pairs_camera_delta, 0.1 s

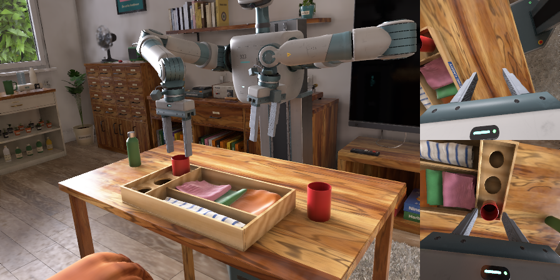R -100 34 1135, 6 96 28, -76 -13 63, 72. L 175 -17 1162, -5 93 37, 79 -19 58, 74. Base. Camera 460, -6 -96 -28

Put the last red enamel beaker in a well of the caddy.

R: position x=-10 y=-22 z=+3 rotation rx=+0.1 ry=+0.0 rz=+0.0 | L: position x=+9 y=+5 z=-36 rotation rx=-1.3 ry=+9.1 rz=+2.8 | base forward=+0 left=+0 turn_left=+0.0
